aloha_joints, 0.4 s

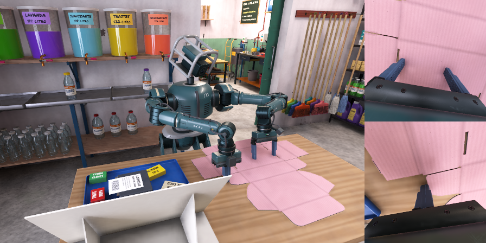R joints 101 9 -102 61 98 -81 48, 589 -40 864, 14 1 -99, -4 100 0, 0. L joints 94 52 -87 108 83 -87 56, 486 219 867, 23 0 -97, -1 -100 0, 100. Torso joints 254. Base. Camera 1210 -424 1429, -87 27 -40, 30 95 0
[1.635, 0.899, -1.525, 1.885, 1.445, -1.518, 0.982, 0.91, 1.755, 0.160, -1.774, 1.059, 1.716, -1.418, 0.842, 0.00, 0.254, 0.000, 0.000, 0.000]

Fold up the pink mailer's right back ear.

[1.617, 0.905, -1.533, 1.882, 1.449, -1.501, 0.980, 0.91, 1.786, 0.194, -1.723, 1.072, 1.792, -1.388, 0.828, 0.00, 0.253, 0.000, 0.000, 0.000]
